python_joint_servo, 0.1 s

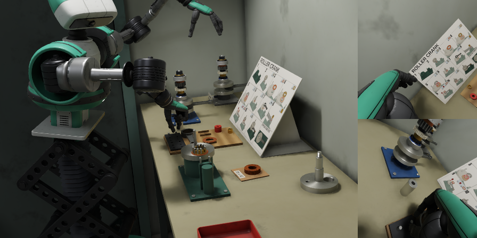R joints 99 14 -113 116 42 -48 68, 350 136 44, 1 3 -100, 57 82 3, 7, tips 15 31 124, 15 62 125, 7 44 74, -10 41 66, -22 39 59. L joints 105 71 -60 112 82 -94 38, 480 294 384, 0 -1 -100, -100 1 0, 96, tips 15 12 123, 21 -106 124, 4 -106 125, -13 -107 122, -28 -104 102. Torso joints 228. Base. Camera 581 -1564 660, -12 94 -32, 99 10 -8
right.servo_j([1.725, 0.253, -1.969, 2.021, 0.735, -0.833, 1.194])
right.gripper.move(0.007)
right.move_thumb(0.015, 0.031, 0.124)
right.move_index(0.015, 0.062, 0.125)
right.move_middle(0.007, 0.044, 0.074)
right.move_ring(-0.010, 0.041, 0.066)
right.move_little(-0.022, 0.039, 0.059)
left.servo_j([1.833, 1.240, -1.041, 1.949, 1.434, -1.643, 0.656])
left.gripper.move(0.096)
left.move_thumb(0.015, 0.012, 0.123)
left.move_index(0.021, -0.106, 0.124)
left.move_middle(0.004, -0.106, 0.125)
left.move_ring(-0.013, -0.107, 0.122)
left.move_little(-0.028, -0.104, 0.102)
torso.move(0.228)
base.move(0.000, 0.000, 0.000)

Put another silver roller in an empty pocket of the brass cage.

right.servo_j([1.719, 0.250, -1.971, 2.015, 0.730, -0.831, 1.195])
right.move_ring(-0.010, 0.040, 0.066)
right.move_little(-0.021, 0.039, 0.060)
